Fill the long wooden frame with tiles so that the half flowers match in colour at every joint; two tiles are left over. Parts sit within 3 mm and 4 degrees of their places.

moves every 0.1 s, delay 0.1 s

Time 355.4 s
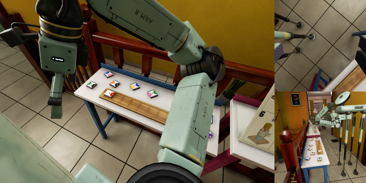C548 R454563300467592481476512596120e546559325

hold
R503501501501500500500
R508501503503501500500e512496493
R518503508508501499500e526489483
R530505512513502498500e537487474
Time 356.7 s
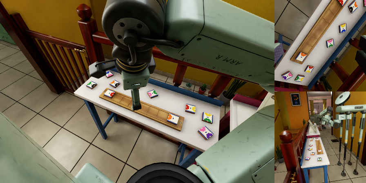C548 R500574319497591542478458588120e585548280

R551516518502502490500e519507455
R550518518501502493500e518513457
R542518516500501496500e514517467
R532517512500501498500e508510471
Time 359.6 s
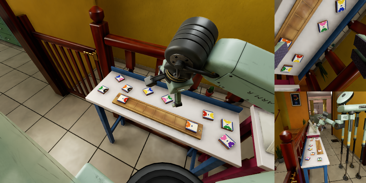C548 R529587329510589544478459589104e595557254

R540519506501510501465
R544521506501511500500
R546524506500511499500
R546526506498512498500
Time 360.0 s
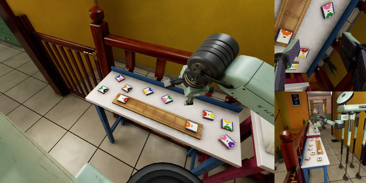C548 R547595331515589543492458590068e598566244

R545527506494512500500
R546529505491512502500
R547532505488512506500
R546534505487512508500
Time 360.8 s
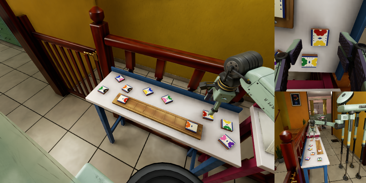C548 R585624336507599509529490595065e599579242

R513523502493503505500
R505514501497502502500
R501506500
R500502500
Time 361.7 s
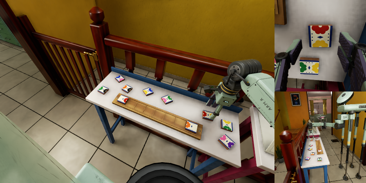C548 R590634336500600500534500594065e599584247

R500520501
R500515500500499500490
R499510499
R500505500500500500478
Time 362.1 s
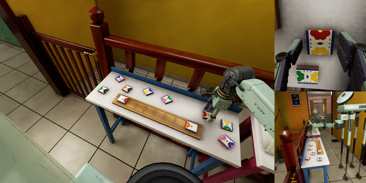C548 R590641336500600500533500594058e599587247

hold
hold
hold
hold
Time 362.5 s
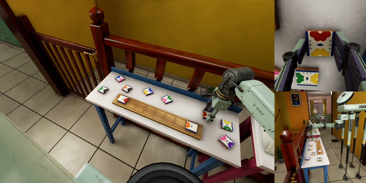C548 R590641337500600500533500594048e599587247

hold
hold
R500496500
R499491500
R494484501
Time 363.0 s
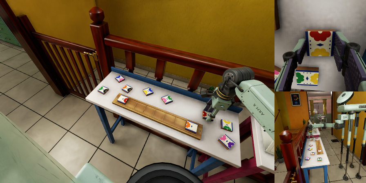C548 R590641337500600500533500594048e599587247

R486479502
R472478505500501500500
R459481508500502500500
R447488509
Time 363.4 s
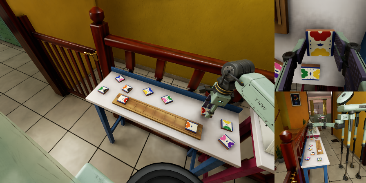C548 R584633338500600500534500594049e599583249

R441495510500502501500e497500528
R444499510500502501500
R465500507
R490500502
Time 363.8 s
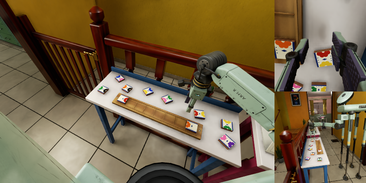C548 R560629342500600500537500593042e597580261

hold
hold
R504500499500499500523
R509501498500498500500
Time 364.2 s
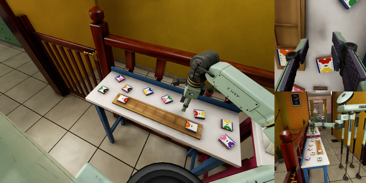C548 R557629342500600500536500593042e597580262

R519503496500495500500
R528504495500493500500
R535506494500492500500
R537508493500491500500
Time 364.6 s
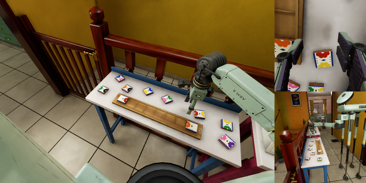C548 R565630341500600500530500595065e598581258

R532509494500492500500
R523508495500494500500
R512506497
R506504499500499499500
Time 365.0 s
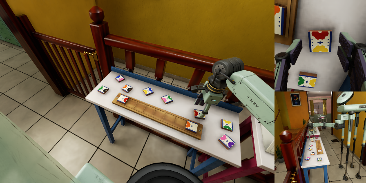C548 R579634338499600500519500598065e599583250

R501502500
hold
hold
hold
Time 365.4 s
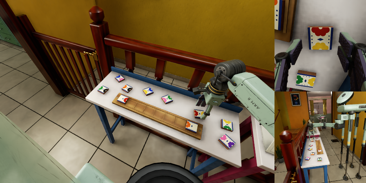C548 R580635338500600500518500598065e599583250

R500505500
R500511500
R500514500
R500512500500500500490
R500508500
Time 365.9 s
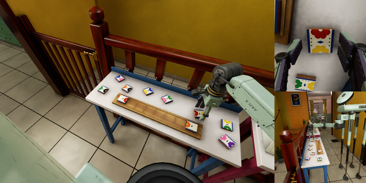C548 R579639338500600500518500598065e599585250

R500504500500500500476
hold
hold
hold
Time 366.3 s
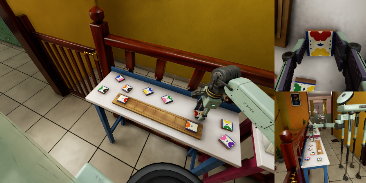C548 R580641338500600500518500598048e599586250

hold
hold
hold
R500497500
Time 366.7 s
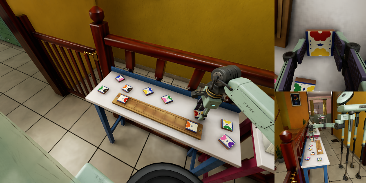C548 R580641338500600500518500598048e599586250

R499492501500500500504
R494484501500501500500
R486478502
R472477505500502500500e499491515
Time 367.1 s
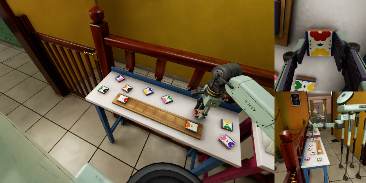C548 R578637338500600500519500598048e599584250

R458481508500504500500e498493523
R447489510500505500500e496493529
R440495511500505500500e494495536
R436499511500505501500
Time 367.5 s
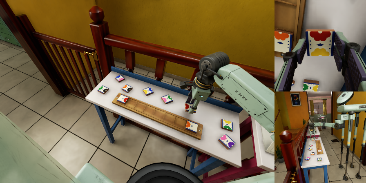C548 R562629341501600500524500597048e598580259

R439500511500506501500
R438500511500506501500
R437500512500505501500
R438500512500505501500
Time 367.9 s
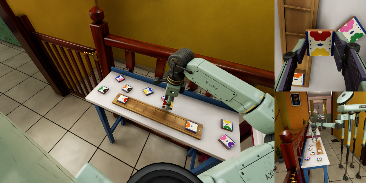C548 R534629346500600500532500595048e593579278

R437500512500506500500e472497550
R440501511500506500500e470498546
R442503510501505501500e467499543
R452506508501504501500e471501534
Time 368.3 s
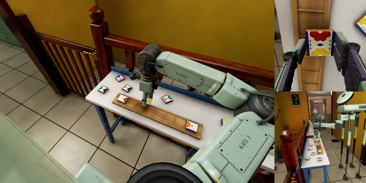C548 R505629352500600499541500591048e577576304

R466509506500503501500e479503523
R480509504500502501500e486505514
R492507502
hold
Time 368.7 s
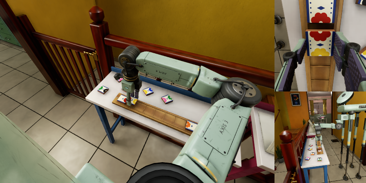C548 R492633354500600499544500590048e571577310

R500501500
hold
hold
R500502501
R500505501
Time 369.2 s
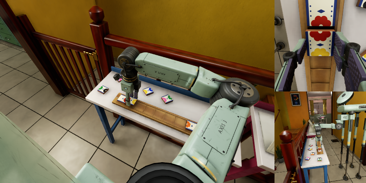C548 R492633354500600500544500590048e571578311

R500508501
R501508500
R501506500
R500504500
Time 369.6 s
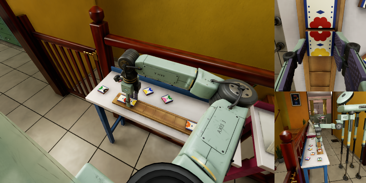C548 R492636354500600500544500590048e571579311

hold
hold
R500500500
hold
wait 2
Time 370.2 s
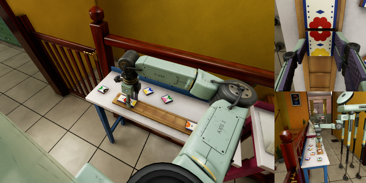C548 R492637354500600500544500590048e571580311

R500500500500500500510
R500500500500500500508
hold
hold
R500499500500500500509
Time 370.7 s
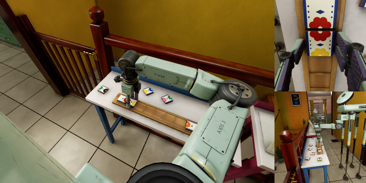C548 R492637354500600500544500590056e571580311

R500498500
R501495501
R504490504500496500500
R509486509500490500500
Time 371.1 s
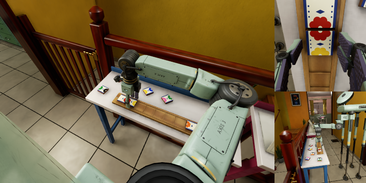C548 R492636355500600500544500590065e571579311

R517486517500482500500
R524490523500475500500
R528494528500469500500
R531498530501466500500
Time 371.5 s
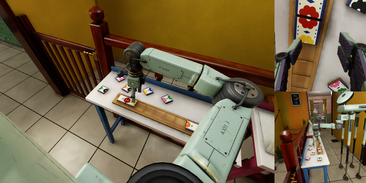C548 R500630363500600500515500599065e573577309

R531502530501466499500
R528505528500469499500
R521508522500475500500
R515509515501482500500
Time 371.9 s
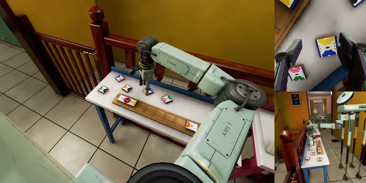C548 R511631374500600500472500596065e573578308

R509508508501491499500
R503506503500496499500
R500503501500499500500
hold
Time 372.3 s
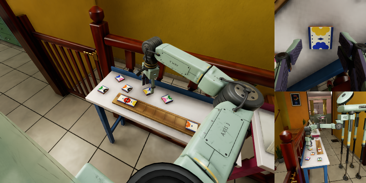C548 R516634378500600500456500590065e573579309

hold
hold
R500505500
R500510500
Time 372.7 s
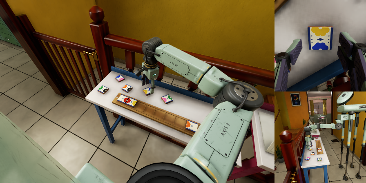C548 R516635378500600500456500590065e573579308

R500513500
R500513500500500500490
R500509500
R500505500501500500476
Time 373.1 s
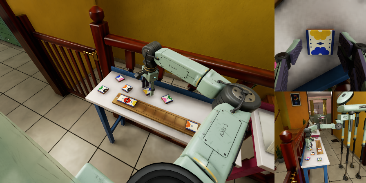C548 R516640378500600500456500590060e573582308

hold
hold
hold
hold
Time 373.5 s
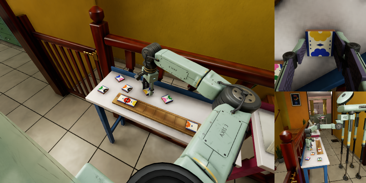C548 R516641378500600501456499590048e574582308

hold
R500499500
R500496500500500500504
R499491499
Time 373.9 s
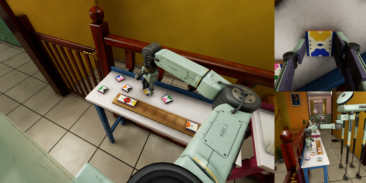C548 R516641378500600501456499590047e573582308

R498484496500503500500e500495500
R496478491500508500500e501493499
R493478482499516500500
R489482474499523500500
